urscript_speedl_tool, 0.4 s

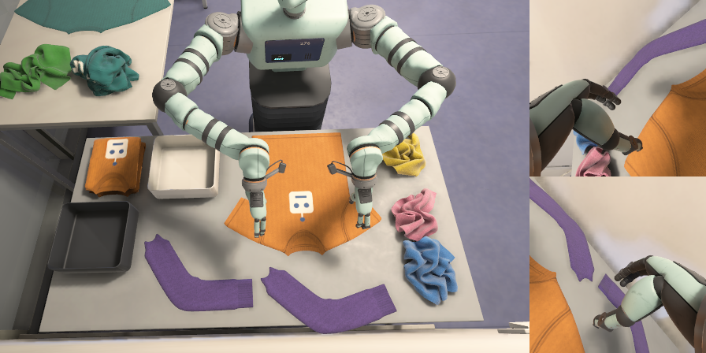R -42 879 272, -6 99 -15, 5 -15 -99, 60, tips 13 3 105, 18 76 105, 4 76 105. L 235 895 299, 0 100 0, -20 0 98, 60, tips 13 -3 105, 17 -76 106, 4 -76 105. Base. Camera 1797, -3 91 42, 100 3 0

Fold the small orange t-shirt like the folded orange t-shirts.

speedl(in_tool([-0.015, -0.047, 0.029, 0.32, 0.12, 0.42]), a=5) # right
rq_move(66) # right
set_thumb([0.000, 0.000, 0.000]) # right
set_index([0.000, 0.000, 0.000]) # right
set_middle([0.000, 0.000, 0.000]) # right
speedl(in_tool([0.000, 0.000, 0.000, 0.00, 0.00, 0.00]), a=5) # left
rq_move(65) # left
set_thumb([0.000, 0.000, 0.000]) # left
set_index([0.000, 0.000, 0.000]) # left
set_middle([0.000, 0.000, 0.000]) # left
set_base([0.000, 0.000, 0.000])
